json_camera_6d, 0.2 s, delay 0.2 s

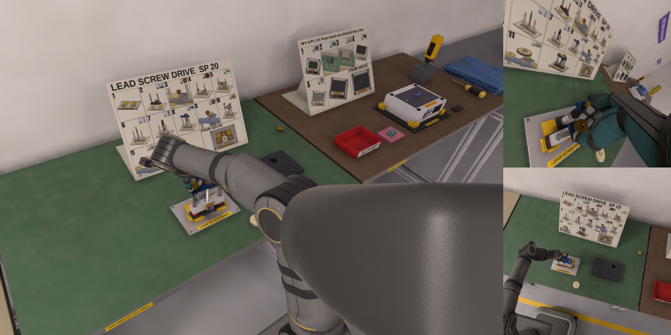R -150 45 915, -9 74 66, 40 -59 71, 17, tips 13 25 104, 21 54 106, 6 54 105. Base. Camera 788, 9 -74 -66
{"arm": {"position": [-0.150, 0.045, 0.915], "rotation": [-0.913, -0.326, 0.246, 0.399, -0.585, 0.706], "gripper": 0.017, "thumb": [0.013, 0.025, 0.104], "index": [0.021, 0.054, 0.106], "middle": [0.006, 0.054, 0.105]}, "base": [0.000, 0.000, 0.000]}

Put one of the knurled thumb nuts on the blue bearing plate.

{"arm": {"position": [-0.149, 0.035, 0.907], "rotation": [-0.920, -0.315, 0.235, 0.383, -0.591, 0.710], "gripper": 0.018, "thumb": [0.013, 0.026, 0.104], "index": [0.020, 0.053, 0.105], "middle": [0.006, 0.055, 0.105]}, "base": [0.000, 0.000, 0.000]}
